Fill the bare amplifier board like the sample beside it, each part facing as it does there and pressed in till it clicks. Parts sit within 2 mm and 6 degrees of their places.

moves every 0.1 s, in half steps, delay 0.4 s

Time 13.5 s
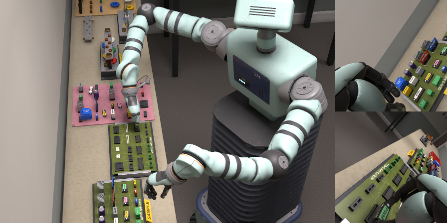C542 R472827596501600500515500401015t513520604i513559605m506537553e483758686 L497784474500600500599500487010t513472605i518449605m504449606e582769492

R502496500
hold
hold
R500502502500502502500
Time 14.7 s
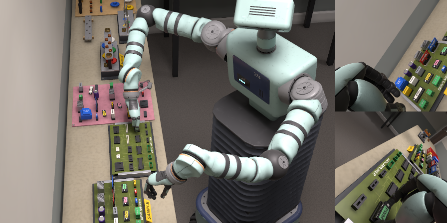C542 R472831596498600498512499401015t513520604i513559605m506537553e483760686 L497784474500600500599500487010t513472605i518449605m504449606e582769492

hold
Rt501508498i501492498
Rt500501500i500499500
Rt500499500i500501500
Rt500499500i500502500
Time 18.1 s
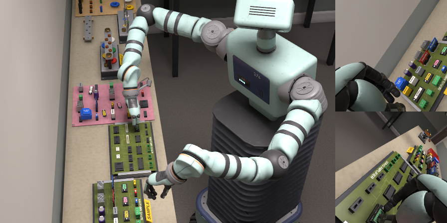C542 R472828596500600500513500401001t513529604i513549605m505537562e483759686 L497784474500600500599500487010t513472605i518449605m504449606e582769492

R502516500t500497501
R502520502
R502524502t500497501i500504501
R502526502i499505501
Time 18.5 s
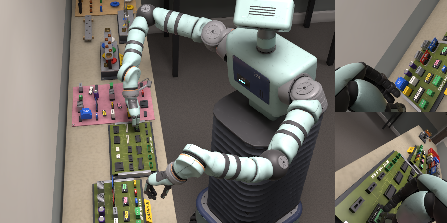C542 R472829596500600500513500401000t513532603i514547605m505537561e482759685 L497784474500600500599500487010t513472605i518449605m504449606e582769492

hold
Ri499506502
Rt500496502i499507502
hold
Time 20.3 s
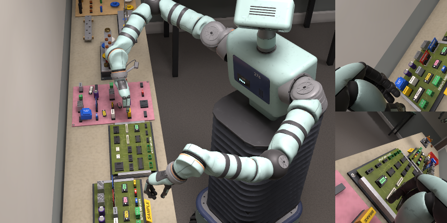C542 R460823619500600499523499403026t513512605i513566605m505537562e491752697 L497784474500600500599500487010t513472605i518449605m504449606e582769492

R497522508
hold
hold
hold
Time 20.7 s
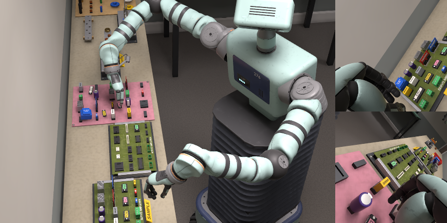C542 R453827632500600499529499404026t513512605i512566605m505537562e492752699 L497784474500600500599500487010t513472605i518449605m504449606e582769492

R502506500502498502500
R502516500502496502500
R502516500
R502514500t500503500i500497500
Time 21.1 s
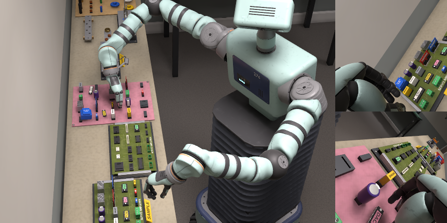C542 R452831633500600499529499404026t513512605i512566605m505537562e491754698 L496784474500600500599500487010t513472605i518449605m504449606e582769492

R502510500
R502506500t500508499i501492499m500500498
Rt500501500i500499500m500500501
Rt500506499i500494499m500500499
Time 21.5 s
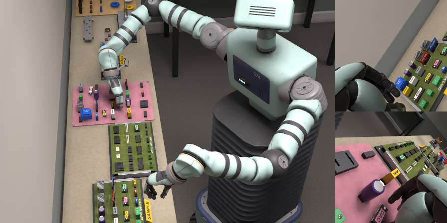C542 R452833633500600500531500405026t513512605i512566605m505537562e490756698 L497784474500600500599500487010t513472605i518449605m504449606e582769492

Rt500501500i500499500m500500501
Rt500504500i500497500
Rt500502500
Rt500508499i501493499m500500498
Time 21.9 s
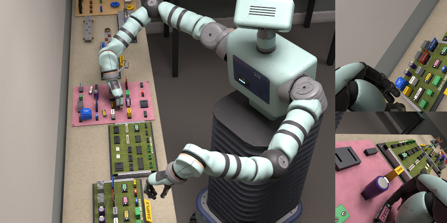C542 R452836633500600500531500405019t513517604i513561605m505537561e490757697 L497784474500600500599500487010t513472605i518449605m504449606e582769492

Rt501513497i502487497m500500497
Rt501513497
R504496500t501514497i501486497m500500497
R504484500
R504470498m500500497
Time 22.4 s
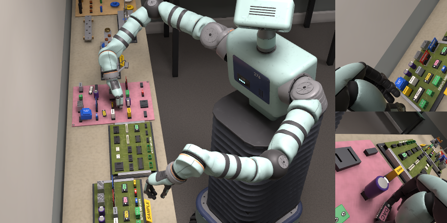C542 R452836633500600500531500405017t513519604i513560605m505536562e490757697 L497784474500600500599500487010t513472605i518449605m504449606e582769492

R511456483500502500500i502486496
R520448465500504500500
R530452440500506500500m500500498
R538464419500508498500
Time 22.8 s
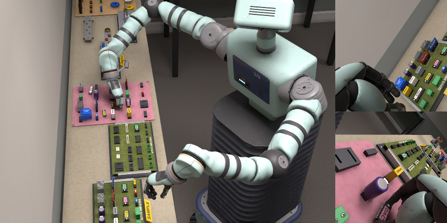C542 R452835633500600500531500405015t513520604i513559605m505537558e490756697 L497784474500600500599500487010t513472605i518449605m504449606e582769492

R542478411498510498500
R542488411498510500500t501515496m500501498e473510464
R542494411500510500500
R542498411500510500500
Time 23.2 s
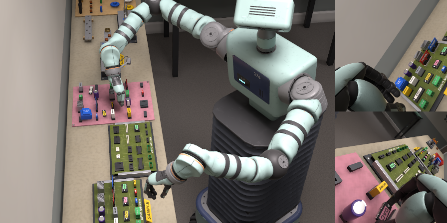C542 R454826627499600500529501404015t513520604i513558605m505536556e491753697 L497784474500600500599500487010t513472605i518449605m504449606e582769492

R542502413498510500500
R540504417498508500500
R535510427498508500500
R528516444498508500500
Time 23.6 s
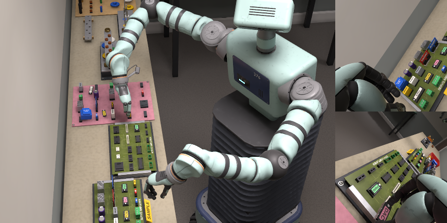C542 R464823605500600500521500402015t513520604i513558605m505537553e486754690 L497784474500600500599500487010t513472605i518449605m504449606e582769492

R520520465
R513520481500502500500
R506512494
hold
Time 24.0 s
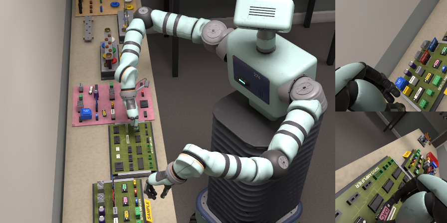C542 R472824587500600500515500401015t513520604i513558605m505538553e479759679 L497784474500600500599500487010t513472605i518449605m504449606e582769492

R502498502
hold
hold
R500502500500500502500
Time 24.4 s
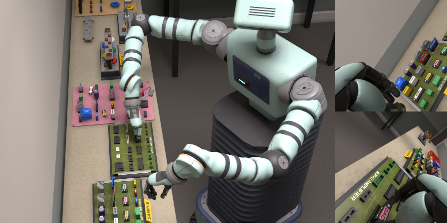C542 R474829581500600500513500401015t513520604i513558605m505538553e478763674 L497784474500600500599500487010t513472605i518449605m504449606e582769492

R500508500498500504500
R500508502
R502504502
R502504500
R502504500
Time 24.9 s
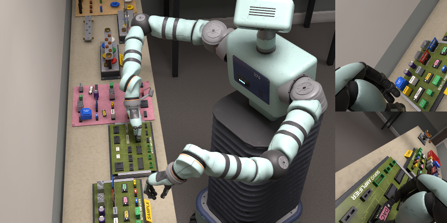C542 R474829581500600500513500401015t513520604i513558605m505538553e478763674 L497784474500600500599500487010t513472605i518449605m504449606e582769492

hold
hold
Rt501511498i502490498
Rt500504499i500496499
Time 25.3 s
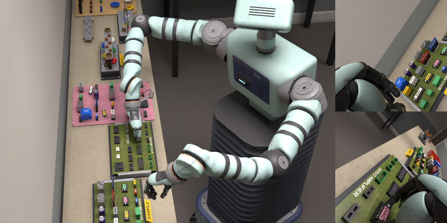C542 R474831581498600499513499401015t513520604i513558605m505538553e478764674 L497784474500600500599500487010t513472605i518449605m504449606e582769492

Rt500499500i500501500
Rt500499500
Rt500498500i500502500
Rt500498500i500502500
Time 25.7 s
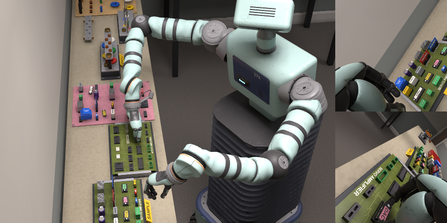C542 R474832581498600499513499401016t513520604i513558605m505538553e478764674 L497784474500600500599500487010t513472605i518449605m504449606e582769492

Rt500498500i500502500
Ri500501500
Rm500500501
R502484500i500501500m500499505
R502472500m500500505
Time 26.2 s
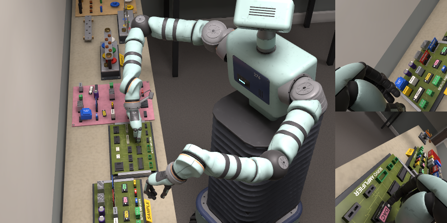C542 R474832581498600499513499401020t513516604i513562605m505538553e478764674 L497784474500600500599500487010t513472605i518449605m504449606e582769492

R502478502502500498500m500500505
R502490502m500500505
hold
R502498500m500500503
Rt500506500i500495500
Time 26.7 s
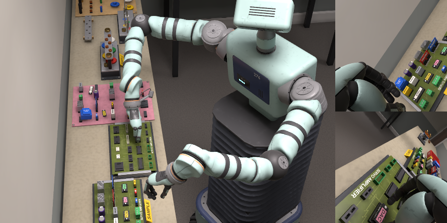C542 R474829581498600499513499401021t512516604i513563605m505537557e478763674 L497784474500600500599500487010t513472605i518449605m504449606e582769492

Rt500511500i500489500m500500501
Rt500512500i500489500
Rt500502500i500498500
Rt501506498i501494498m500500499
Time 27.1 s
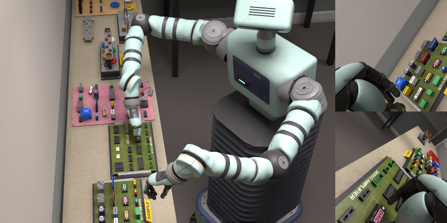C542 R474828581500600500513500401021t512516604i513563605m505537561e478763674 L497784474500600500599500487010t513472605i518449605m504449606e582769492

Rt500503500i500496500m499500500
Rt500502500i500497500m500500499
Rt501504499i501495499m500500498
Rt500499500i500501500m500500501
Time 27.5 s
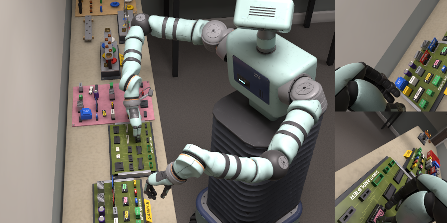C542 R474828581500600500513500401006t513526605i513553605m505537562e478763674 L497784474500600500599500487010t513472605i518449605m504449606e582769492

Rt500502499i500498499m500500501
Rt499499501i499502501
Rt500501500i500499500
Rt501505499i501495499m500500498
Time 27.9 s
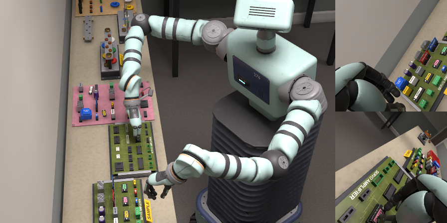C542 R474828581500600500513500401000t513530604i514548604m505537561e478763674 L497784474500600500599500487010t513472605i518449605m504449606e582769492

Rt500499501i500500501m500500501
R502500502t500501500i500499500m500500501
R502506502t499497501i499503501
R502512500
R502516500
R502520500
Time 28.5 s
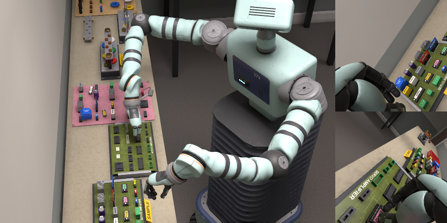C542 R474828581500600500513500401000t513531604i514548605m505537562e478763674 L497784474500600500599500487010t513472605i518449605m504449606e582769492

R502526502i500504501
R502526502502500498500
Rt500498501i499505501
hold
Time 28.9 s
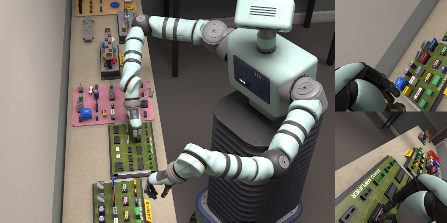C542 R474830581499600499513499401000t513530604i514547605m505537563e478763674 L497783474500600500599500487010t513472605i518449605m504449606e582769492

Ri499506502
hold
R502516502t500495501i499510502
R502500502t500494501
